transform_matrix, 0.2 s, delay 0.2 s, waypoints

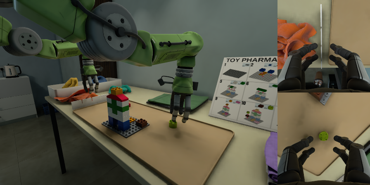R 550 -182 817, -7 8 -99, 75 66 0, 54, tips 18 -35 146, 18 35 146, -18 35 146, -18 -35 146. L 426 343 856, 0 -1 -100, 3 -100 1, 32, tips 18 24 147, 18 -24 147, -18 -24 146, -18 24 147. Base. Camera 118 -455 1031, 63 74 -24, 75 -66 -3
right matrix: -0.655 0.753 -0.065 0.550 0.749 0.659 0.077 -0.182 0.101 0.002 -0.995 0.817; gripper: 0.054; thumb: 0.018 -0.035 0.146; index: 0.018 0.035 0.146; middle: -0.018 0.035 0.146; ring: -0.018 -0.035 0.146
left matrix: 0.999 0.034 -0.003 0.426 0.034 -0.999 -0.006 0.343 -0.003 0.006 -1.000 0.856; gripper: 0.032; thumb: 0.018 0.024 0.147; index: 0.018 -0.024 0.147; middle: -0.018 -0.024 0.146; ring: -0.018 0.024 0.147
base: 0.000 0.000 0.000

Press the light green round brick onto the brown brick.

right matrix: -0.655 0.753 -0.061 0.549 0.749 0.658 0.079 -0.183 0.100 0.006 -0.995 0.817
left matrix: 0.999 0.039 0.002 0.426 0.039 -0.999 0.003 0.352 0.003 -0.003 -1.000 0.846; gripper: 0.034; index: 0.018 -0.025 0.147; middle: -0.018 -0.024 0.147
